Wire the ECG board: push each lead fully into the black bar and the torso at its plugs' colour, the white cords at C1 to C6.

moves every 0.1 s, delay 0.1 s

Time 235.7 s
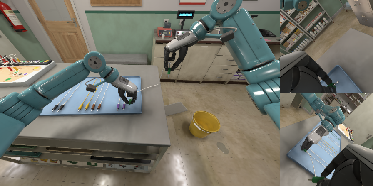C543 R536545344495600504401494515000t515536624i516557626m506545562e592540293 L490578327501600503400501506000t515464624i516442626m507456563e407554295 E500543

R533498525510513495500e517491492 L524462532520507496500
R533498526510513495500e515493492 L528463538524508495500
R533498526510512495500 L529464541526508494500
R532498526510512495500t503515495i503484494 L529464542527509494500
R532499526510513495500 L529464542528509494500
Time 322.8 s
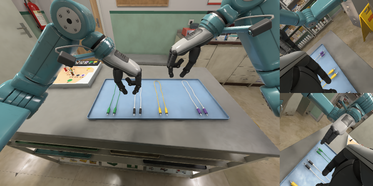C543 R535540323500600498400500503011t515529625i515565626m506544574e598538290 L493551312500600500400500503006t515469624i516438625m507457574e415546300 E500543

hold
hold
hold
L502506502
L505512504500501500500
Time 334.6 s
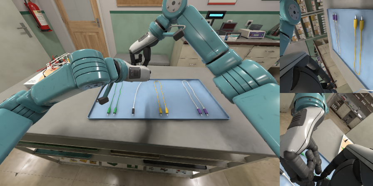C543 R502546342499600501400499502000t515535624i516557626m506544564e569534300 L501549337502550587400500502008t515469624i515436626m507457567e412554297 E500543

L498494474m500500503
R503500500 L494508470499500500500m500500502
R507500500 L488530472497500500500m500500502
R515500499e515500498 L486540480491500500500i500501500m500500502
R524500499 L490535489481500500500m500499502
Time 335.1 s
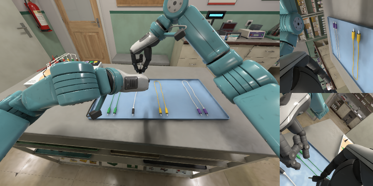C543 R503546342499600501400499502000t515535624i516557626m506544564e570534300 L498553324502551586400500502008t515470624i515436626m506457572e409555295 E500543

R533500499 L495525496474500500500
R538500499 L498517501471500500500m500499501
R538500499 L499513503471500500500t500499500
R535500499 L500512504471500500500
R528499499 L500512504471500500500
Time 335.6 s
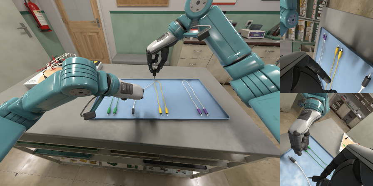C543 R518546341499600501400499502000t515535624i516557626m506544564e583536297 L495566321501580560400500502008t515470624i515436626m506457574e407557294 E500543

R520500499 L500512504472501500500
R511500500 L500510504475501500500i500501500
R504500500 L500509503479500500500
L500508502484500500500
L500506502489500500500
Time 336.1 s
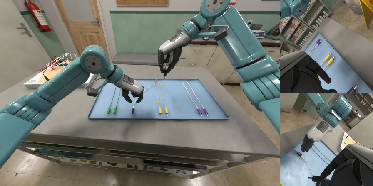C543 R529546340499600501400499502000t515535624i516557626m506544564e588537295 L495573321500599511400500503007t515469624i515437626m506457574e412558296 E500543

L500504502493500500500
hold
hold
hold
L499508497
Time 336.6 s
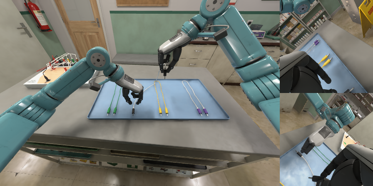C543 R529545340499600501400499502000t515535624i516557626m506544564e588537295 L495575321500600499400500503007t515469624i516437626m506456574e414559296 E500543

L498517494
R500500500 L496522493501499500500
L496523494
L498520496
L500516498
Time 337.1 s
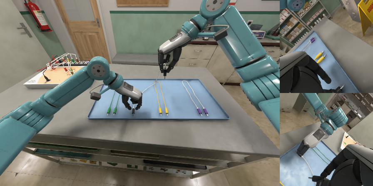C543 R529545340499600501400499502000t515535624i516557626m506544564e588537295 L494582319500600500400500502007t515469624i516437626m506456574e411563293 E500543

L500511499
L499507500
hold
L500501500
Lt500498500i500504500
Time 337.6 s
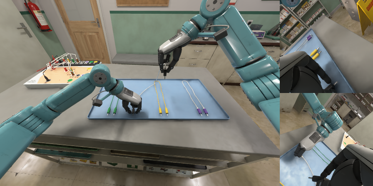C543 R529545340499600501400499502000t515535624i516557626m506544564e588537295 L494589318500600500400500502007t515469624i516437626m506456574e410566292 E500543

Lt500495500i501506500
Li501507500
Lt500495500i501507499
Lt500499500i500504499
Lt500495498i501507497m500500499
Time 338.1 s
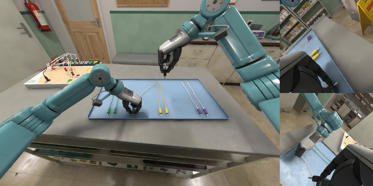C543 R529545340499600501400499502000t515535624i516557626m506544564e588537295 L494589318500600500400500502001t515466625i516442626m506456574e410566292 E500543

Lt501491496i502510496m500500497
Lt501489496i502511496
Li501510497m500500497
Lm500500497
Lm500500497
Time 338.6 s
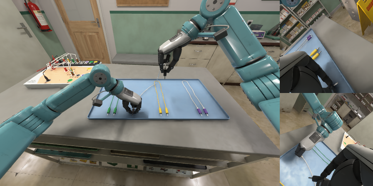C543 R529545340499600501400499502000t515535624i516557626m506544564e588537295 L494589318500600500400500502000t515466624i516444625m506456571e410566292 E500543

hold
Lt501489497m500500497
hold
L500499500
L500495500m500500497
R504500503501501500500 L500488500
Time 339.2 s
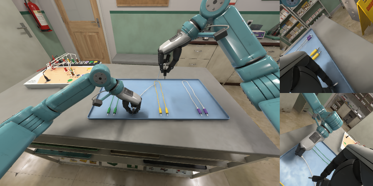C543 R529545340499600501400499502000t515535624i516557626m506544564e588537295 L494589318500600500400500502000t515465624i516444626m507456566e410566292 E500543

R511499508503504499500 L501481500500501501500
R521499515505508498500 L503474504502502500500m500499498
R530498521508511496500 L507469510505503499500
R534498524510512496500 L512466519511504498500
R536498525510513496500 L518466529517506497500
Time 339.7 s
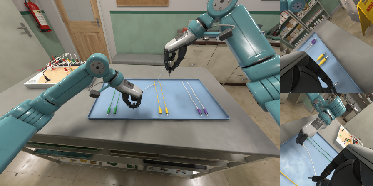C543 R538545346503600508401502513000t515535624i516557626m506544564e592536294 L495578320501600504400500505001t515465624i516444626m507455563e413560295 E500543

R536498526510514496500 L522467536520507496500
R536498526511513495500e515494492 L523468539522508496500
R535498526511513495500 L523469539523508496500
R535498525510513496500 L524469539523508495500
R535499526510513496500 L524470540523508495500
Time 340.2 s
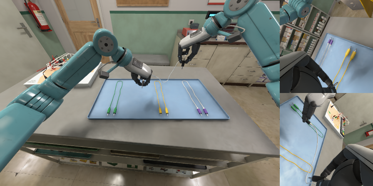C543 R558544360515596524407506537000t515535624i516557626m506544564e600534289 L507560340510592537402504519001t515465624i516444626m507455563e424551301 E500543

R535499526510513495500 L523470541523508495500
R535499526511513495500 L522472538522508496500
R535498526511514496500 L520475535520507496500
R534499525510513496500 L517478530518506496500
R531499523509512496500 L514483525515504497500
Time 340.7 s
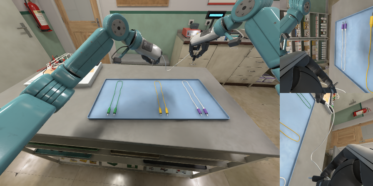C543 R577543373530589535419504559000t515535624i516557626m506544564e603534287 L520544361525570566406502534001t515465624i516444626m507455563e436544304 E500543

R524499519508509496500 L511487519511503498500
R517499513506506498500 L507491513507502498500
R510500507503504499500 L504495507504502498500
R504500503 L502497503502501499500
L500499501501500500500
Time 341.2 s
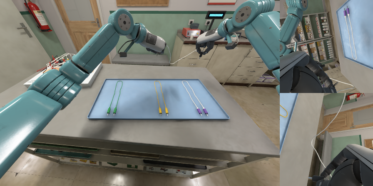C543 R590542382540583540429500571000t515535624i516557626m506544564e604534287 L526537370533557576408500540001t515465624i516444626m507455563e442541304 E500543

hold
hold
hold
hold
hold
